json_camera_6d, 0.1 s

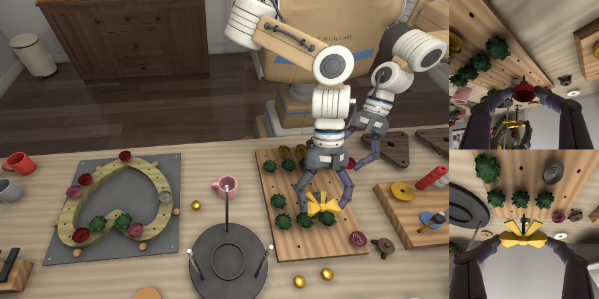R 229 128 534, 6 95 30, 100 -8 4, 71, tips 0 -46 146, 0 42 146. L 347 36 646, -27 90 35, 87 38 -31, 30, tips 0 23 145, 0 -23 146. Base. Camera 655, -1 -62 -79
{"right": {"position": [0.229, 0.128, 0.534], "rotation": [-0.062, -0.293, 0.954, 0.996, -0.079, 0.040], "gripper": 0.071, "thumb": [0.000, -0.046, 0.146], "index": [0.000, 0.042, 0.146]}, "left": {"position": [0.347, 0.036, 0.646], "rotation": [0.408, -0.226, 0.884, 0.873, 0.378, -0.307], "gripper": 0.030, "thumb": [0.000, 0.023, 0.145], "index": [0.000, -0.023, 0.146]}, "base": [0.000, 0.000, 0.000]}

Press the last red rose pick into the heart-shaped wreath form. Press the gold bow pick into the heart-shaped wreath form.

{"right": {"position": [0.260, 0.095, 0.561], "rotation": [-0.073, -0.297, 0.952, 0.995, -0.082, 0.051], "gripper": 0.056, "thumb": [0.000, -0.009, 0.137], "index": [0.000, -0.008, 0.128]}, "left": {"position": [0.379, 0.024, 0.637], "rotation": [0.364, -0.245, 0.899, 0.902, 0.335, -0.273], "gripper": 0.015, "thumb": [0.000, -0.007, 0.131], "index": [0.000, 0.020, 0.122]}, "base": [0.000, 0.000, 0.000]}
